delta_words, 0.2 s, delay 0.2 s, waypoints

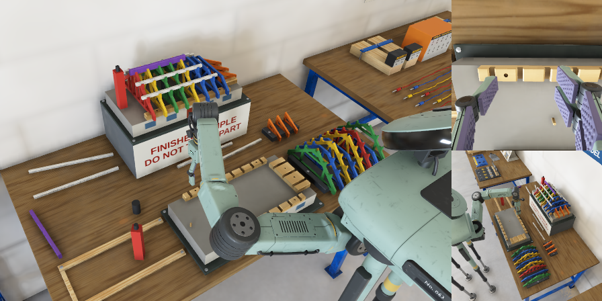R -6 934 881, 1 100 0, 82 -1 58, 70. Base. Camera 1062, 5 68 73, 100 -7 0

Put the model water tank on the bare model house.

R left 102 up 2 near 27 tipleft 1 B500500500
